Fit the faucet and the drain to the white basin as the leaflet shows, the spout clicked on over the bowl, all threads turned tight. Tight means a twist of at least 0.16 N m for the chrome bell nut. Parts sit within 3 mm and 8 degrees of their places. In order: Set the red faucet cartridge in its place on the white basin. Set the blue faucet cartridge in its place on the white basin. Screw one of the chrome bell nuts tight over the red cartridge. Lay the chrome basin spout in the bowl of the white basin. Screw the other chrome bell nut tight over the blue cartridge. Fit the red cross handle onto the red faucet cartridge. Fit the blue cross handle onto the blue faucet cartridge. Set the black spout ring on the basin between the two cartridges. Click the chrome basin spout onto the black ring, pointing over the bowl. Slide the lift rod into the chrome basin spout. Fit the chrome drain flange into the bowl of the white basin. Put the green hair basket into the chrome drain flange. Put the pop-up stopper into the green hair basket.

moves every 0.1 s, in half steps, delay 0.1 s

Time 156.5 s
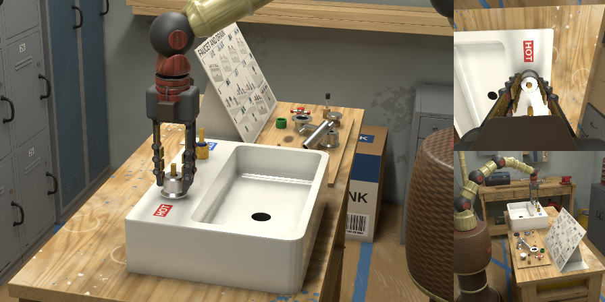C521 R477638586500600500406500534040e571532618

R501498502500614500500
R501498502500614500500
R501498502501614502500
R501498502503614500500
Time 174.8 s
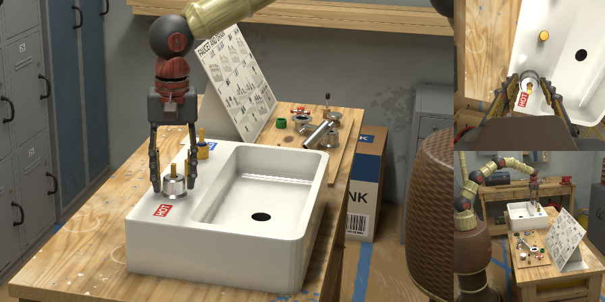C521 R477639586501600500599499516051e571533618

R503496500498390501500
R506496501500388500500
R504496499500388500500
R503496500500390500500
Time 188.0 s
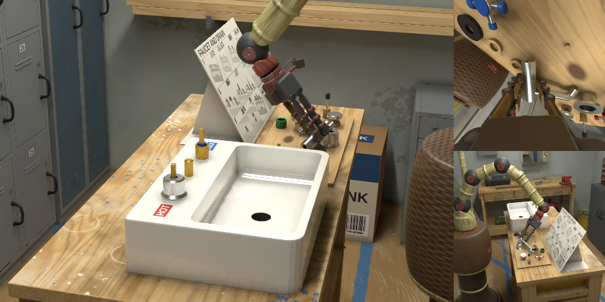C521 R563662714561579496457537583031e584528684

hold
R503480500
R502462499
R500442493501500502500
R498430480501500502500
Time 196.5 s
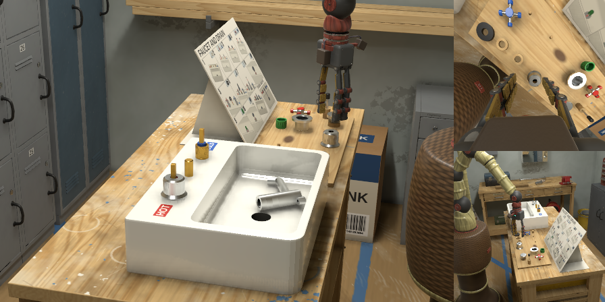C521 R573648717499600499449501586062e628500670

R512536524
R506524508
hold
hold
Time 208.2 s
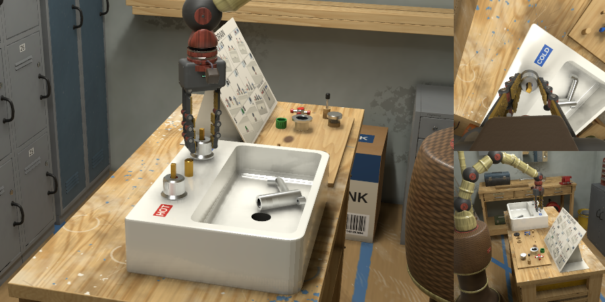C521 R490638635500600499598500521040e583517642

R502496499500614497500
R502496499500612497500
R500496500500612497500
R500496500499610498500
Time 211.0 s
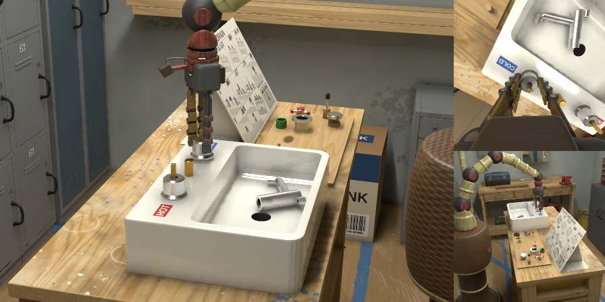C521 R490638635501600500536499407041e583517642

hold
hold
R504496499500498500500
R503496500498482501500
R501496502498462501500
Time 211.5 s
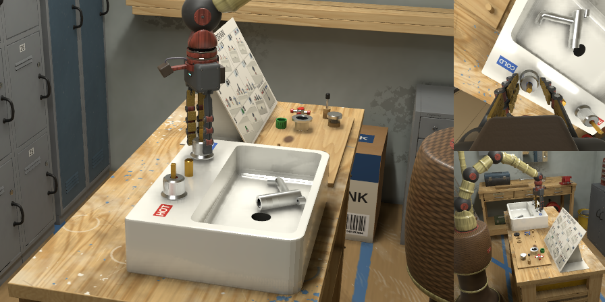C521 R490638635501600500537499407051e583517642

R501496502498432501500
R503496500498404501500
R504496499498390501500
R504496499500388500500
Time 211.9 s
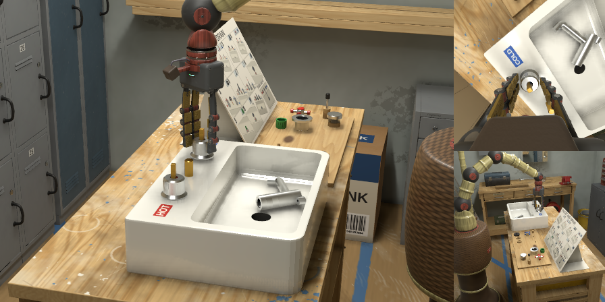C521 R490638635501600499575499433051e583517642

R503496500500388500500
R503496500498388501500
R503496500498388501500
R504496502498388501500
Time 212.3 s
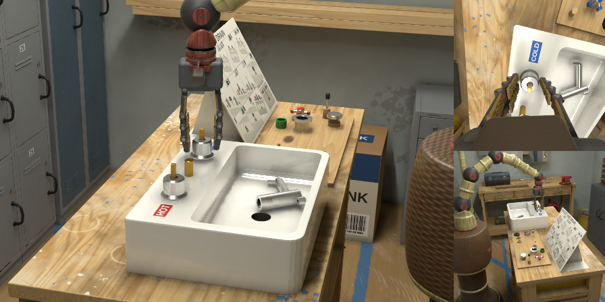C521 R490638635501600499600499509051e582518642

R503496500498388501500
R503496500498388501500
R503496500501388502500
R503496500501388502500
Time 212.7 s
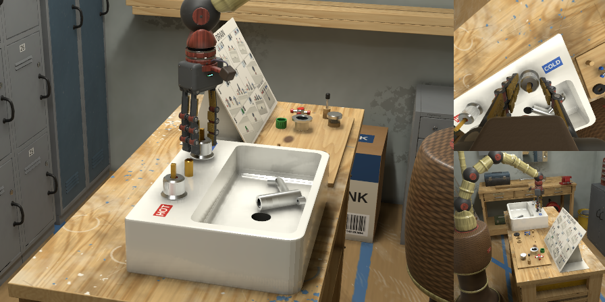C521 R490638635502600499561500579051e582518642

R504496499498388501500
R504496499498388501500
R503496500498388501500
R503496500500388500500
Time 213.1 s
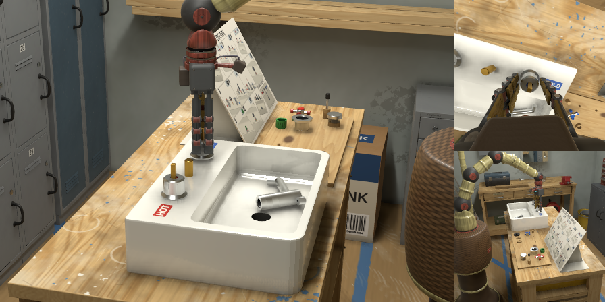C521 R490638635501600500484501599051e583518642

R503496500500388500500
R503496500498388501500
R503496500498388501500
R503496500500388503500
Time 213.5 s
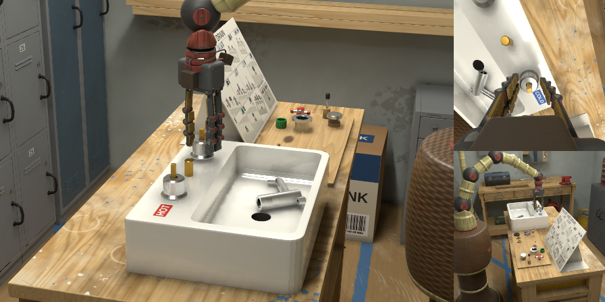C521 R490638635501600500417501555051e583518642

R504496499500388503500
R504496499500392500482
R503496500500414500500
R503498500498440501500
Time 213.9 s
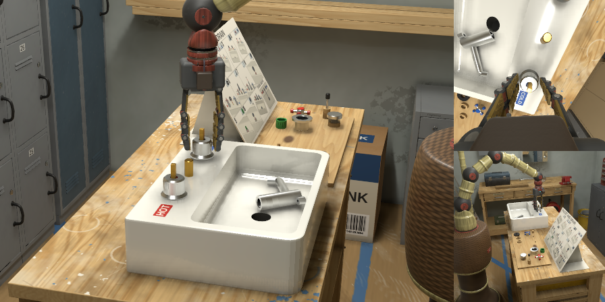C521 R490637635500600500403500477051e583517642

R503496500498468501500
hold
hold
hold
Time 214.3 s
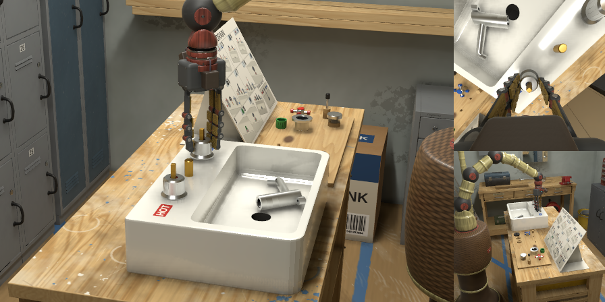C521 R490638635500600499413500451041e583517642

hold
R503496500500500500492
hold
hold
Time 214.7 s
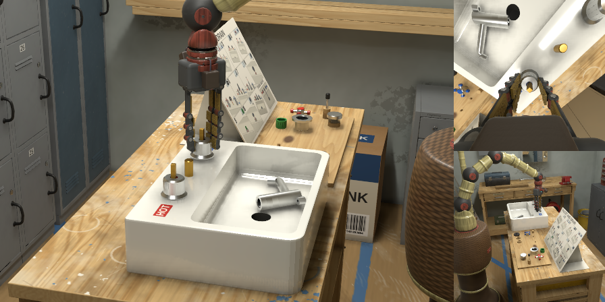C521 R490637635500600499413500451040e583517642

R502496499500518500500
R502496499500542500500
R502496499502572499500
R502496499502598499500
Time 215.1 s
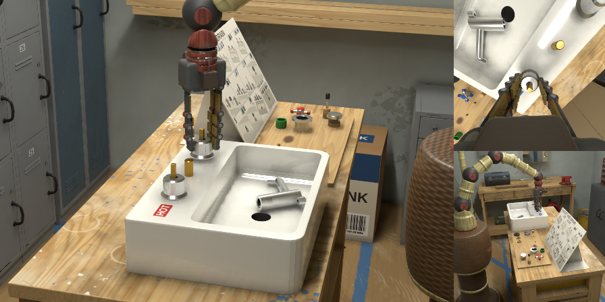C521 R490638635500600499407500463040e583517642

R502498499502610499500
R502498499500614500500
R502498499500614500500
R502498499502614499500
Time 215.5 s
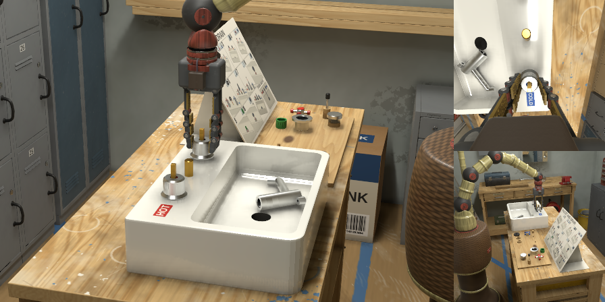C521 R490638635501600500407501537040e583518642

R502498499502614499500
R502498499502614499500
R502498499500614500500
R500498500500612500500
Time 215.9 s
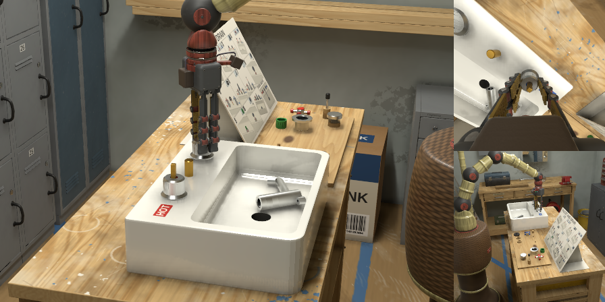C521 R490638635501600500464501593040e582518642

R500498500500612500500
R500498500502614499500
R501498502502614499500
R501498502502614499500
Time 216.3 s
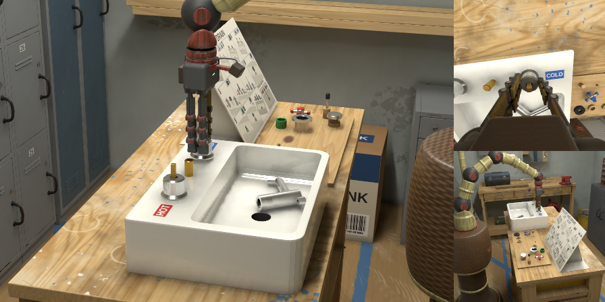C521 R490638635501600499543500590040e582518642

R501498502502614499500
R501498502503614498500
R501498502503614498500
R503496500503614498500
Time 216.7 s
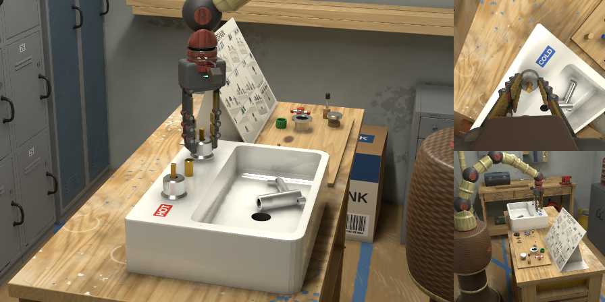C521 R490638635501600498596500529040e583518642

R503496500503614498500
R503496500500612497500
R503496500500612497500
R503496500500610497500
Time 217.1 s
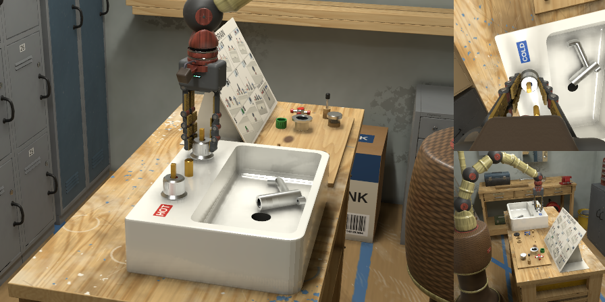C521 R490638635500600499587500450040e583517642

R503496500500586497500
R503496500499558498500
R503496500499530498500
hold
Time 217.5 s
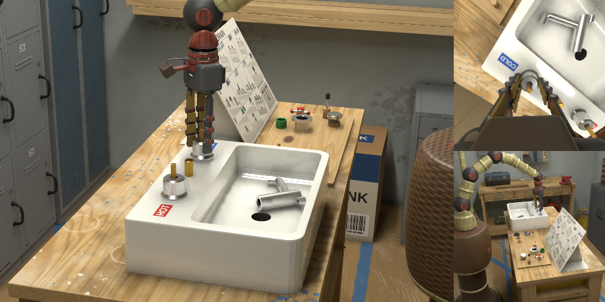C521 R490638635500600500541500409040e583517642

hold
R503496500499500498511
hold
hold
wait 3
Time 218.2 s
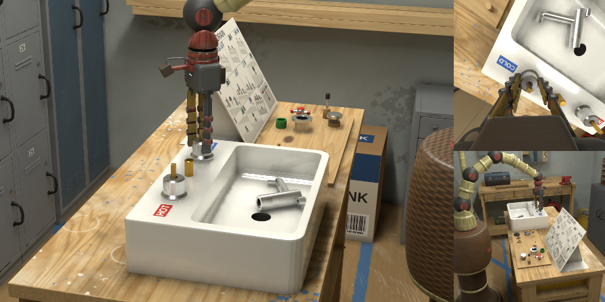C521 R490638635500600500536500407040e583517642

hold
hold
hold
hold
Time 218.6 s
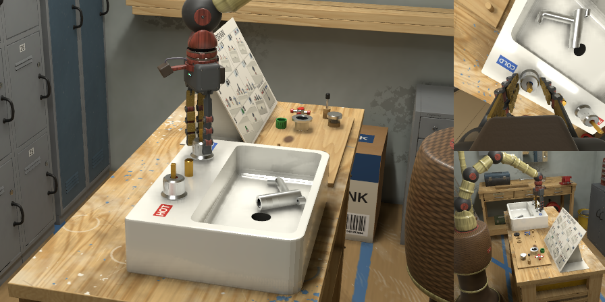C521 R490638635500600499536499407051e583517642

R503496500500496500500
R503496500500482500500
R503496500498460501500
R503496500498430501500
R504496499500404500500
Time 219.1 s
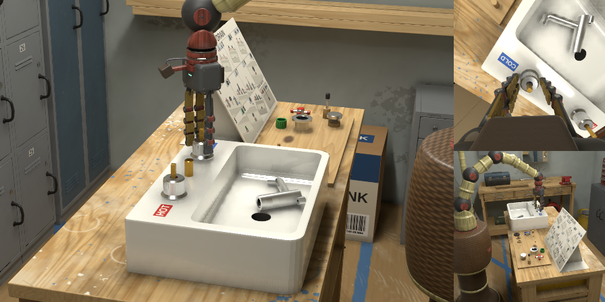C521 R490638635500600499549499413051e583517642

R504496499500392500500
R503496500498388501500
R503496500498388501500
R504496502498388501500
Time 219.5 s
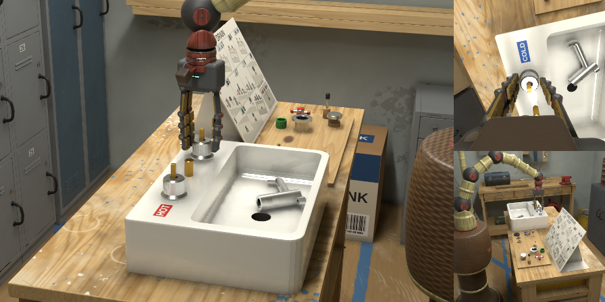C521 R490638635501600499595499470051e582518642

R503496500498388501500
R503496500498388501500
R503496500501388502500
R503496500501388502500
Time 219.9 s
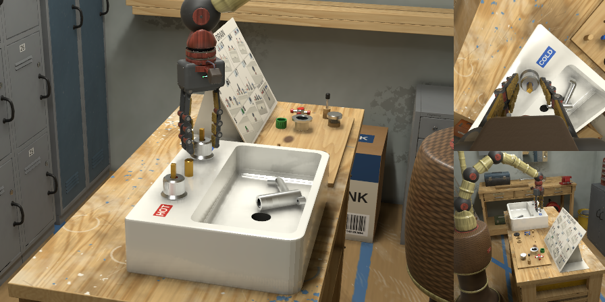C521 R490638635501600499587499549051e582518642

R504496499498388501500
R504496499498390501500
R504496502500390500500
R503496500500388500500
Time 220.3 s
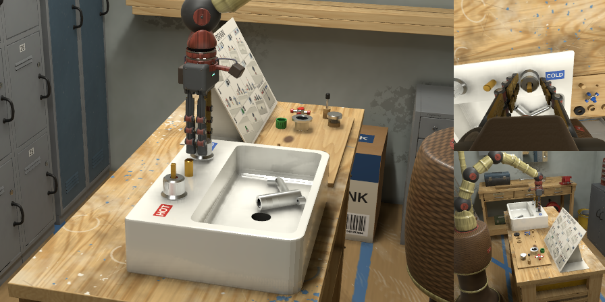C521 R490638635501600499524500597051e583518642

R503498500498388501500
R503496500498388501500
R503496500500388500500
R503496500501388502500
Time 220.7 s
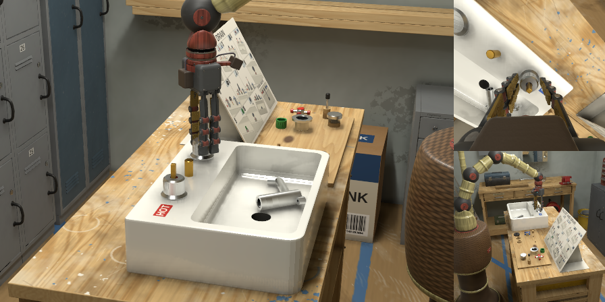C521 R490638635501600500445501584051e583518642

R504498499498388501500
R504496499498390501500
R503496500498390501500
R503496500498392501482
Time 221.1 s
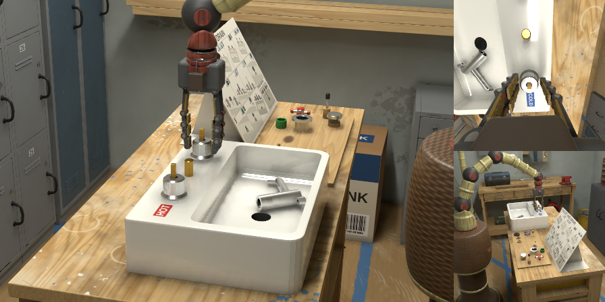C521 R490638635501600500402501517051e583518642

R503496500500414500500
R503496500500444500500
R503496500500472500500
hold
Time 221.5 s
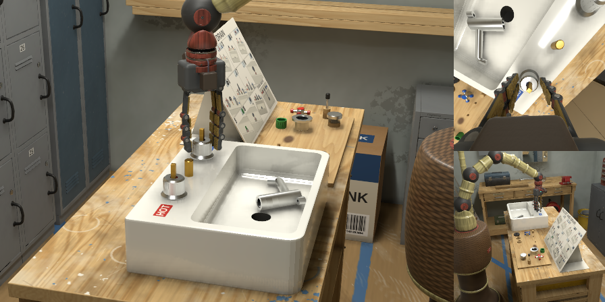C521 R490638635501600500410501457051e583518642

hold
hold
hold
R503496500500500503492
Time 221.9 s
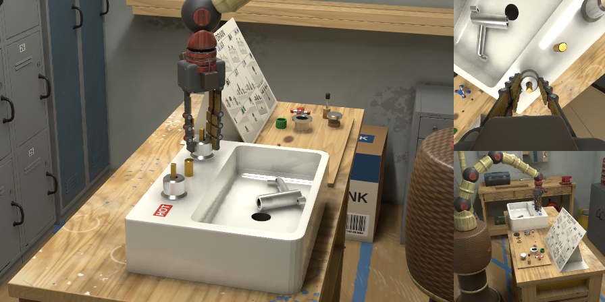C521 R490638635501600500412501453040e583518642

hold
hold
R503496500500518500500
R503496500500540500500
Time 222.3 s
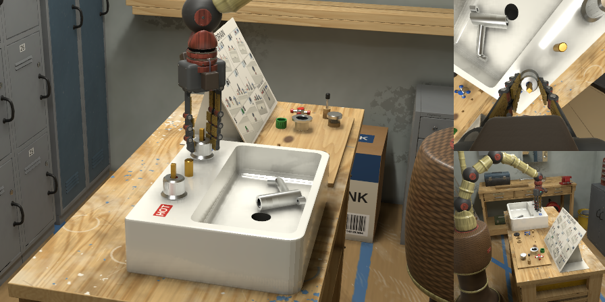C521 R490638635500600500412500453040e583518642

R503496500500572500500
R503496500500596500500
R503496500500608500500
R502496499502612499500
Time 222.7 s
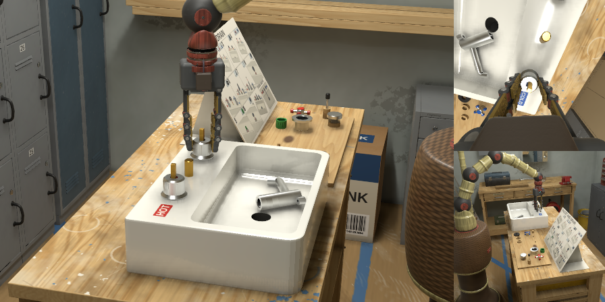C521 R490638635500600500400500499040e583518642

R502496499502612499500
R502496499500612500500
R502496499500612500500
R502496499500612500500
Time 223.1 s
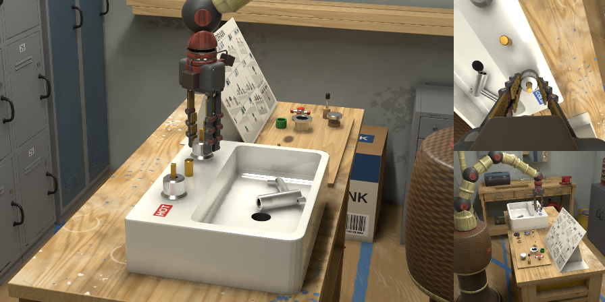C521 R490638635501600500431500572040e583518642

R502496499500612500500
R502496499500612500500
R500496500500612500500
R500496500500612500500
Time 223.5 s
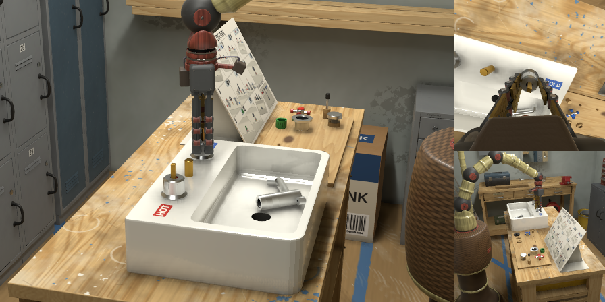C521 R490638635501600500506500600040e582518642

R500496500500610500500
R500496500502610499500
R500496500502612499500
R500496500503612500500
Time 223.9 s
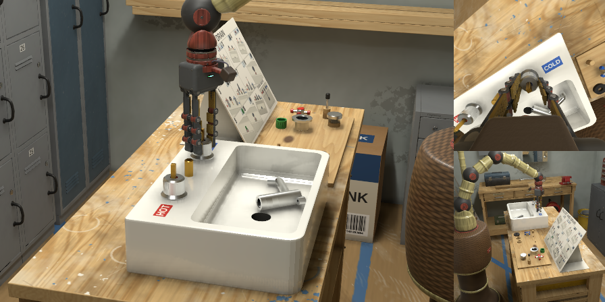C521 R490638635501600498576500565040e582518642

R500496500502612499500
R501496502503612498500
R501496502503612498500
R501496502500612497500
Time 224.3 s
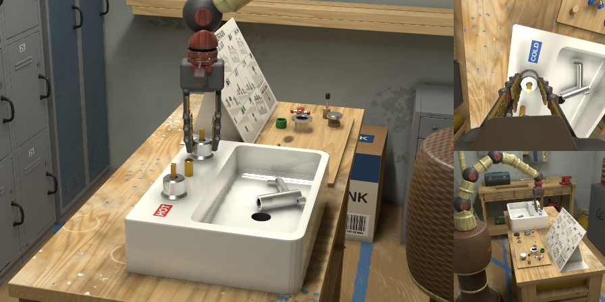C521 R490638635500600498599500488040e583518642

R501496502500612497500
R501496502500606497500
R501496502500584497500
R503496500499556498500
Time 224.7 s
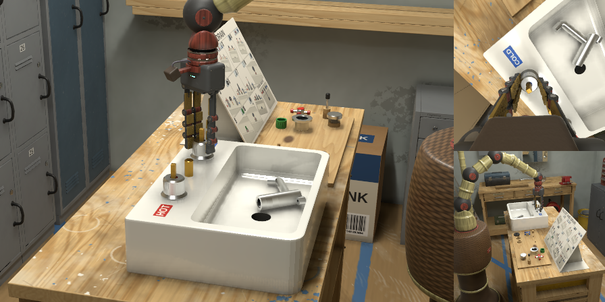C521 R490638635500600499560499420040e583517642

R503496500499528498500
R503496500499510498500
hold
hold
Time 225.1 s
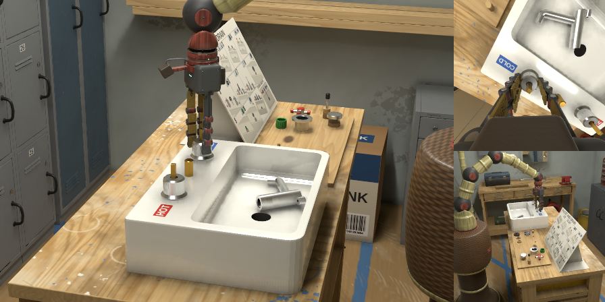C521 R490638635500600499537499407040e583517642

R503496500499500498511
hold
hold
hold
hold
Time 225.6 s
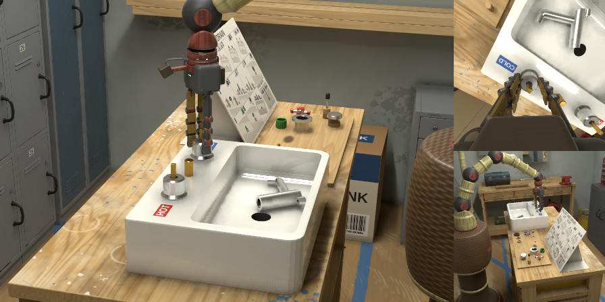C521 R490638635500600499537499407045e583518642

hold
R503494500500496500500
R503496500501482502500
R503496500500460503500
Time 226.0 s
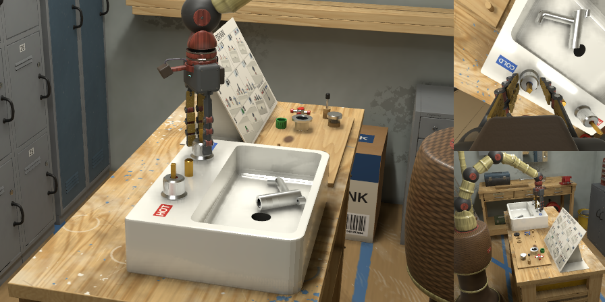C521 R490638635501600499538499407051e582518642

R504496499498430501500
R504496502500404500500
R504498502500392500500
R503496500498390501500
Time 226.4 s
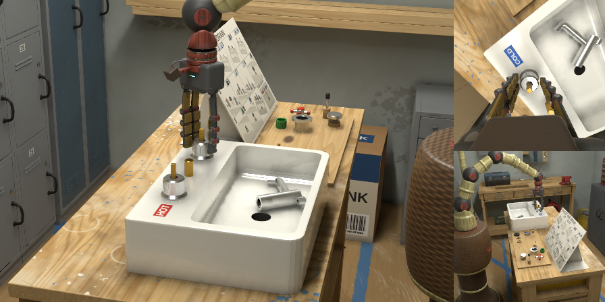C521 R490638635500600499576499435051e583518642

R503496500498388501500
R503496500500388500500
R504496499500390500500
R504496499498390501500
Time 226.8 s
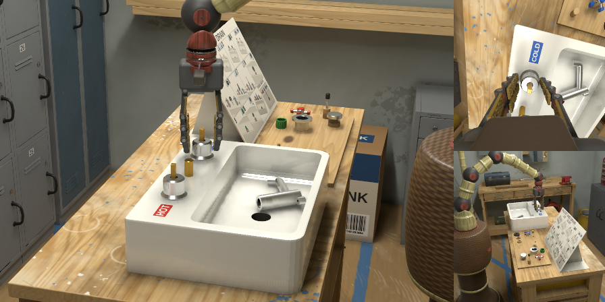C521 R490638635501600499599499511051e582518642

R503496500498388501500
R503496500498388501500
R503496500500390500500
R503496500500390500500
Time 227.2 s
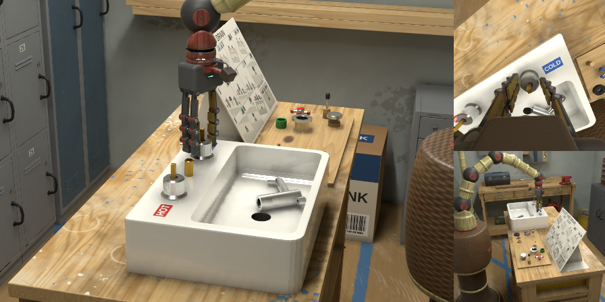C521 R490638635501600499561500580051e582518642

R503496500498388501500
R503496500498388501500
R504496502500390503500
R504496499500390503500
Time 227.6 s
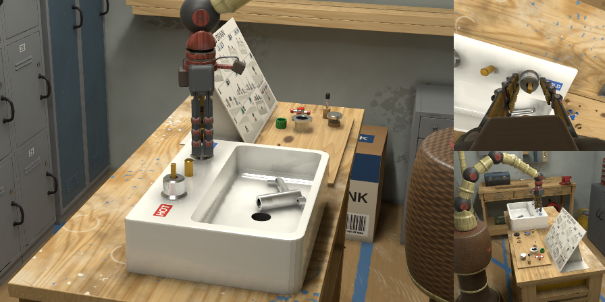C521 R490638635502600500484501599051e582518642

R504496499498388501500
R503496500500388500500
R501496502500390500500
R503496500500390500500
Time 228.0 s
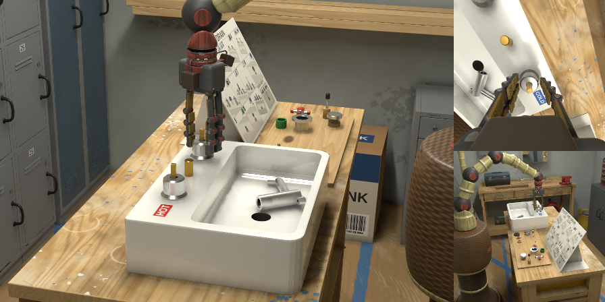C521 R490638635501600500417501556051e583518642

R504496499498388501500
R504496499498388501500
R503496500498390501500
R503496500498390501500
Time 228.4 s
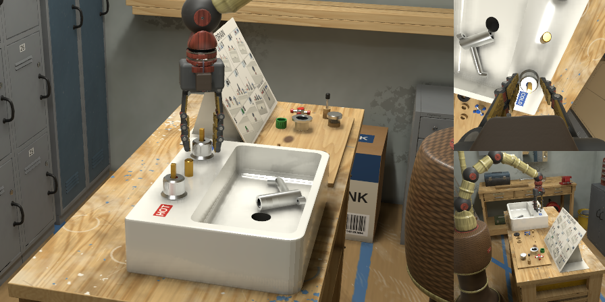C521 R490638635501600500402501478051e583518642

R503496500498388501500
R503496500500392503482
R504496499500416503500
R504496499500444500500
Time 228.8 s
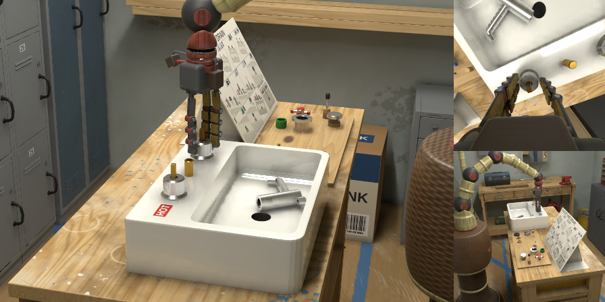C521 R490638635500600499448499414051e583518642

R503496500500472500500
hold
hold
R504496499500500500500
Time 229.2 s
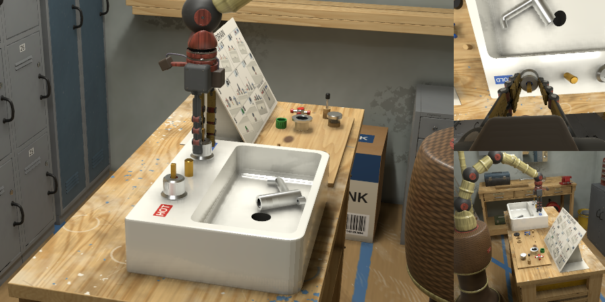C521 R490638635500600499472499404040e583518642

hold
R504496499500500500492
hold
hold
R504496499500518500500
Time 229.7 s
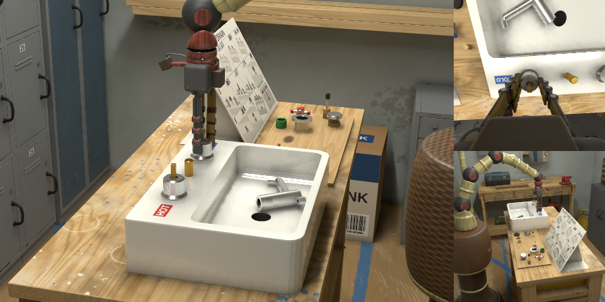C521 R490638635500600499472499404040e583518642

R504496499500542500500
R504496499500572500500
R504496499500596500500
R504496499502608499500
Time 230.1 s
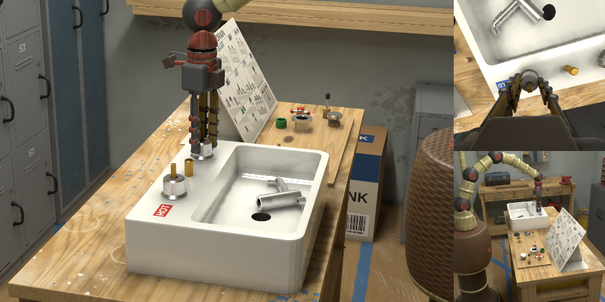C521 R490638635500600499446499416040e583517642

R503496498502612499500
R503496498502614499500
R503496498500612497500
R502496499499612498500
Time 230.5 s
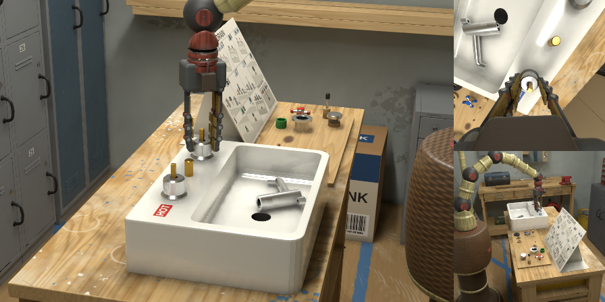C521 R490638635500600500402500480040e583517642

R502496499499612498500
R502496499499612498500
R500496497499612498500
R500496497499614498500
